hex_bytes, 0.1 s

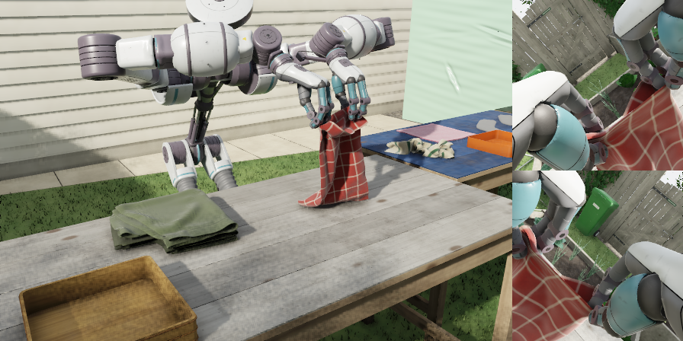R 156 286 1204, 13 98 -17, 76 -21 -61, 0, tips 23 58 152, 30 75 154, 6 59 152. L 268 285 1289, 12 98 -17, -41 21 89, 0, tips 23 -50 151, 29 -70 154, 6 -70 153. Base. Camera 1383, -1 33 94, 100 2 0

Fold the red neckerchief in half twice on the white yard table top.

7FC74475D8047FC82FFFF80080080080080080080080080085388F764800809827FFF800800800800800800800800800800800800
